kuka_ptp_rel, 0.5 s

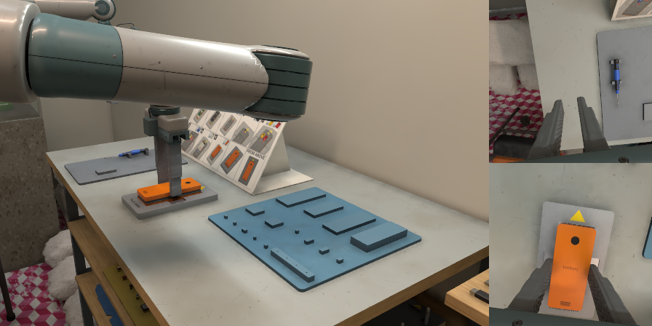R joints 78 48 -86 122 -100 89 -80, 505 -225 40, 0 0 -100, -45 -89 0, 55. L joints 98 25 -97 71 98 -88 -159, 733 172 158, 0 -1 -100, -41 -91 1, 23. Torso joints 707. Base. Camera -183 -811 402, 82 47 -33, 50 -87 0

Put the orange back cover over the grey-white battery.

R: PTP_REL {A1 -0.81, A2 -0.11, A3 -0.34, A4 -0.36, A5 -0.93, A6 -0.56, A7 -0.19}
R: GRIP(45.3)
L: PTP_REL {A1 -0.02, A2 -0.06, A3 -0.01, A4 -0.13, A5 0.00, A6 -0.01, A7 -0.06}
